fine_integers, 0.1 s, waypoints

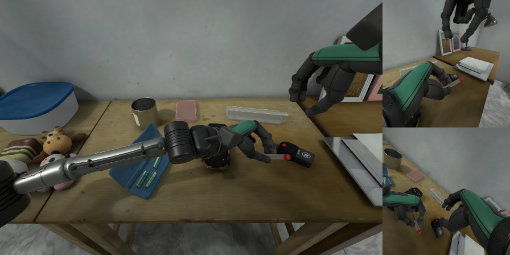R 508 -183 232, 16 4 -99, 97 19 16, 26, tips 15 26 124, 24 68 125, 6 68 126, -10 40 66, -22 39 60. L 490 -144 100, -14 -74 -66, -85 43 -30, 6, tips 14 -36 125, 23 -57 125, 6 -57 125, -10 -43 56, -22 -42 51. Base. Head 5 25. Camera 224 7 416, 74 7 -67, 8 -100 -2
50824,-18336,23186,19322,23429,2020,2627,1506,2626,12380,2420,6754,12545,630,6752,12594,-990,4000,6636,-2160,3893,5991,48967,-14450,10022,11610,-21858,8743,568,1418,-3617,12456,2341,-5652,12519,607,-5718,12480,-986,-4281,5611,-2190,-4225,5082,0,0,0,806,4293

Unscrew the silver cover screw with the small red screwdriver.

49796,-15407,21786,20615,23414,310,2656,1519,2583,12383,2442,6752,12529,630,6767,12484,-995,3998,6645,-2138,3897,6006,49151,-14235,10622,12738,-18774,10804,0,1551,-5024,12008,2202,-4907,12243,568,-5042,12183,-1002,-4263,5604,-2156,-4226,5071,-2,-4,-1,777,4292
